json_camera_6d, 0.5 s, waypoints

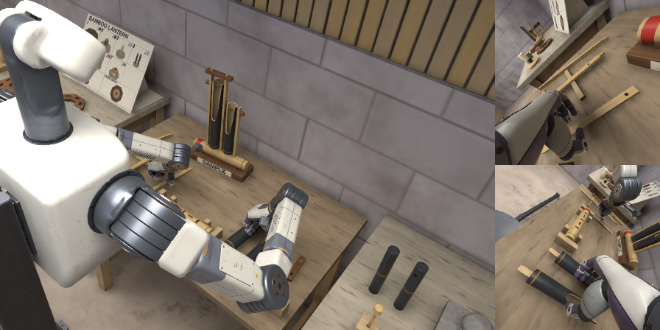R 36 222 1357, 1 82 57, -77 -36 53, 50, tips 14 14 124, 21 79 125, 4 80 125, -12 80 122, -28 82 109. L -309 60 1603, -10 75 65, 73 50 -47, 14, tips 18 -26 106, 17 -68 108, 6 -44 74, -10 -40 66, -21 -39 60. Base. Camera 1133, 10 -75 -65
{"right": {"position": [0.036, 0.222, 1.357], "rotation": [-0.643, 0.447, -0.622, -0.766, -0.360, 0.533], "gripper": 0.050, "thumb": [0.014, 0.014, 0.124], "index": [0.021, 0.079, 0.125], "middle": [0.004, 0.080, 0.125], "ring": [-0.012, 0.080, 0.122], "little": [-0.028, 0.082, 0.109]}, "left": {"position": [-0.309, 0.060, 1.603], "rotation": [0.679, -0.424, 0.600, 0.727, 0.504, -0.466], "gripper": 0.014, "thumb": [0.018, -0.026, 0.106], "index": [0.017, -0.068, 0.108], "middle": [0.006, -0.044, 0.074], "ring": [-0.010, -0.040, 0.066], "little": [-0.021, -0.039, 0.060]}, "base": [0.000, 0.000, 0.000]}

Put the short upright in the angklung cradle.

{"right": {"position": [0.036, 0.222, 1.357], "rotation": [-0.643, 0.447, -0.622, -0.766, -0.360, 0.533], "gripper": 0.050, "thumb": [0.015, 0.014, 0.124], "index": [0.021, 0.080, 0.125], "middle": [0.004, 0.080, 0.125], "ring": [-0.012, 0.080, 0.122], "little": [-0.028, 0.082, 0.109]}, "left": {"position": [-0.311, 0.073, 1.614], "rotation": [0.679, -0.425, 0.598, 0.727, 0.504, -0.466], "gripper": 0.014, "thumb": [0.018, -0.026, 0.106], "index": [0.017, -0.068, 0.108], "middle": [0.007, -0.044, 0.074], "ring": [-0.010, -0.040, 0.066], "little": [-0.021, -0.040, 0.059]}, "base": [0.000, 0.000, 0.000]}
